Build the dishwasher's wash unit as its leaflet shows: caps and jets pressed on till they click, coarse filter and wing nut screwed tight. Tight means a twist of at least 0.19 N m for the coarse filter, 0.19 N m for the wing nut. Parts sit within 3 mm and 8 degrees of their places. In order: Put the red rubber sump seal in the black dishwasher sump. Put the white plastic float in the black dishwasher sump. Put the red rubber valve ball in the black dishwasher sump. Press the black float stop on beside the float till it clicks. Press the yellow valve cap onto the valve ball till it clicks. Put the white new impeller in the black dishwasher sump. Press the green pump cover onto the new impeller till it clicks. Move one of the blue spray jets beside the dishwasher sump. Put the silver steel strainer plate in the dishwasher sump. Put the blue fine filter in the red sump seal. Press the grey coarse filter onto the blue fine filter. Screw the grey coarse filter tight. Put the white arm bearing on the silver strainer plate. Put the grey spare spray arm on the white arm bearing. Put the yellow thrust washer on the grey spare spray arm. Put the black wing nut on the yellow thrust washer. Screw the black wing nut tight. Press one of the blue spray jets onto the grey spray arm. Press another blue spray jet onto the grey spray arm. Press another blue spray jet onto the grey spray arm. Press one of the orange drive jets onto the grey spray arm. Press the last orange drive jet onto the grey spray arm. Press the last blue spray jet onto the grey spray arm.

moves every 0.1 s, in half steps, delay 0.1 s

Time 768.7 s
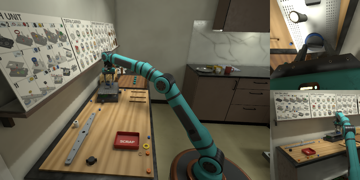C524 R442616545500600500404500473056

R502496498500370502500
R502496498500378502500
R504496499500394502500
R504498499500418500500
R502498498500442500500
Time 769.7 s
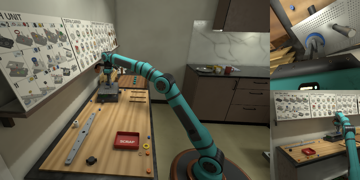C524 R442616545501600500485500401010

hold
R502496498500516500500
R502496498500546500500
R502496498500578500500
R502498498500606500500
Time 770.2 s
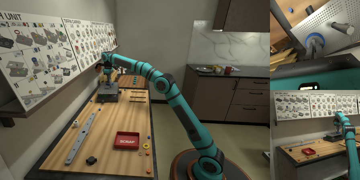C524 R442616545501600500472500404009

R502498498500622500500
R502498498500630500500
R502498498500634500500
R502498498500634500500
R502498498500624500500
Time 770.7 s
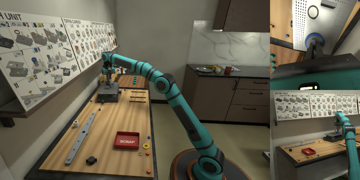C524 R442616545500600499409500459009

R502496498500604500500
R502496498500580500500
R502496498500558500500
R502496498500540500500
hold
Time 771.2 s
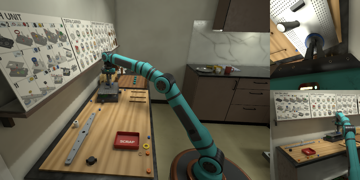C524 R442616545500600499402500520012

hold
hold
hold
R502496498500504500500
R502496498500504500521
hold
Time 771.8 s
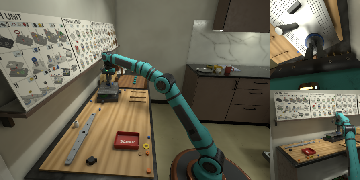C524 R442616545500600500403500526014

hold
hold
R504494497
R504478497
R505460495
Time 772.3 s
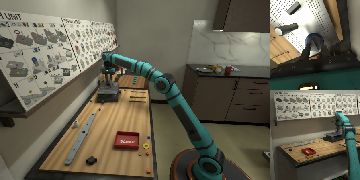C524 R442616545500600499404500527034

R512442486500502500500
R519434472498504500510
R532432452496506501500
R537434434494508503500
R534444417492512503500
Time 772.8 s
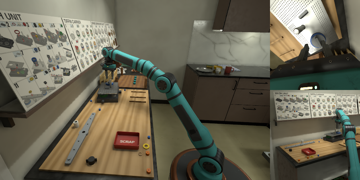C524 R445605540500600498404500530044

R523458400491514504500
R507480383489518504500
R493500369487522504500
R485516358487526506500
R480526355487528506500
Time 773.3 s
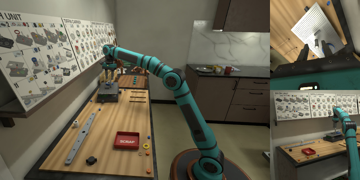C524 R447600519496600492409500541044

R478534356487528506500
R478538358487528506500
R476542358487528508500
R474542358487528508500
R470540359488528510500
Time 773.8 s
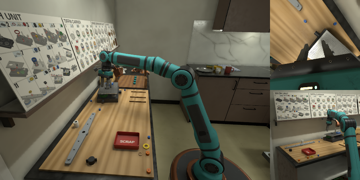C524 R443607493490598485418500557044

R465536360490528510500
R457534362490528510500
R451530363491528508500
R445528366491530508500
R443526366492530510500
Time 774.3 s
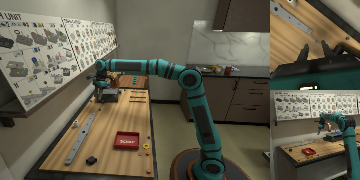C524 R433616462480596481432500573044

R441526366492530510500
R441526366494530511500
R439526367494528509500
R438526373494528509500
R446524390496524509500
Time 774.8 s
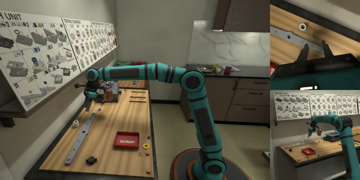C524 R422621438471594482447500585044

R455522411497520507500
R469518441
R481514465498506502500
R491510483498502502500
R497506492
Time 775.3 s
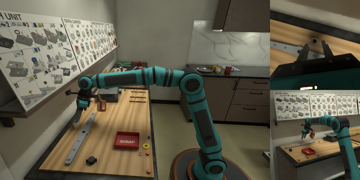C524 R413626421465592484459500591044

hold
hold
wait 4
R502496502
hold
hold
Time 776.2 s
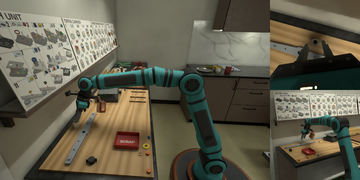C524 R413627421464592484459500591044

R502498500
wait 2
R499508496
R495516495
R491528494
R489530494
